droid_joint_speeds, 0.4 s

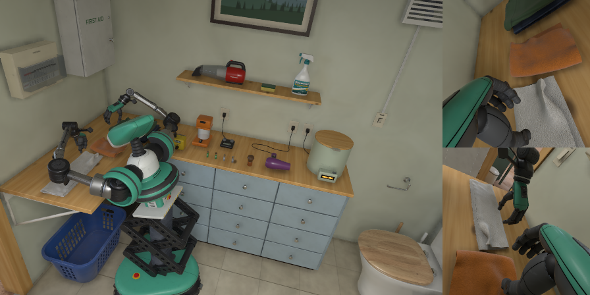R joints 128 84 -79 102 126 -84 -32, 462 -320 1074, 8 12 -99, 52 84 15, 50, tips 15 15 124, 21 79 125, 4 80 125, -13 80 121, -27 81 110. L joints 116 14 -82 79 100 -71 -4, 545 -100 968, -3 9 -100, -35 93 10, 45, tips 15 -17 124, 21 -77 125, 4 -77 125, -12 -78 122, -27 -79 110. Torso joints 140. Base. Camera -606 1178 2011, 18 -83 -52, -96 -28 10

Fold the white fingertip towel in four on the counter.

[0.02, 0.10, 0.06, -0.06, 0.16, -0.16, -0.19, 0.48, 0.000, 0.000, 0.000, 0.000, 0.000, 0.000, 0.000, 0.000, 0.000, 0.000, 0.000, 0.000, 0.000, 0.000, 0.000, -0.05, -0.52, -0.04, -0.66, 0.18, -0.06, -0.61, 0.54, 0.000, 0.000, 0.000, 0.000, 0.003, 0.000, 0.000, 0.003, 0.000, 0.000, 0.000, 0.000, 0.000, 0.000, 0.000, -0.001, 0.000, 0.000, 0.000]
